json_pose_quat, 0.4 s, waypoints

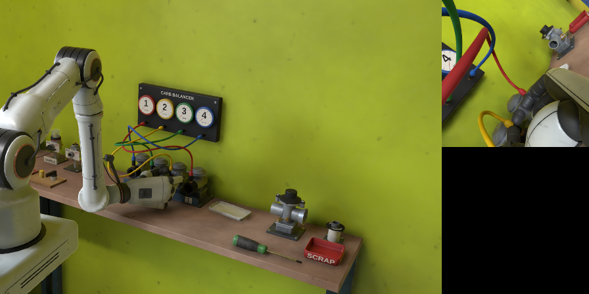R 725 -138 97, 100 -7 0, -7 -100 0, 0, tips 26 52 155, 26 78 158, 9 64 89, -14 61 80, -31 59 73. Base. Camera -766 -673 724, 92 23 -32, 27 -96 7
{"arm": {"position": [0.725, -0.138, 0.097], "rotation": [0.026, 0.707, -0.023, 0.706], "gripper": 0.000, "thumb": [0.026, 0.052, 0.155], "index": [0.026, 0.078, 0.158], "middle": [0.009, 0.064, 0.089], "ring": [-0.014, 0.061, 0.080], "little": [-0.031, 0.059, 0.073]}, "base": [0.000, 0.000, 0.000]}

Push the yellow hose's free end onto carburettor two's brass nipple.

{"arm": {"position": [0.725, -0.137, 0.096], "rotation": [0.026, 0.708, -0.024, 0.706], "gripper": 0.005, "thumb": [0.026, 0.046, 0.155], "index": [0.025, 0.085, 0.157], "middle": [0.009, 0.063, 0.091], "ring": [-0.014, 0.060, 0.081], "little": [-0.030, 0.058, 0.074]}}
